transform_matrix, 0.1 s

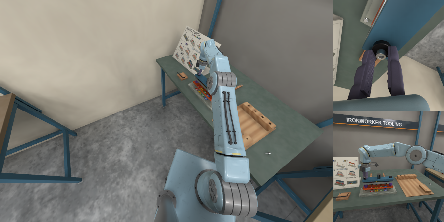R 750 226 148, 5 1 -100, -100 -6 -5, 20. Camera 5 210 700, 51 20 -84, 36 -93 0
matrix: 0.062 -0.997 0.054 0.750 -0.998 -0.061 0.014 0.226 -0.010 -0.055 -0.998 0.148; gripper: 0.020

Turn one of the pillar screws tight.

matrix: 0.468 -0.882 0.054 0.752 -0.884 -0.467 0.018 0.223 0.010 -0.056 -0.998 0.148; gripper: 0.019
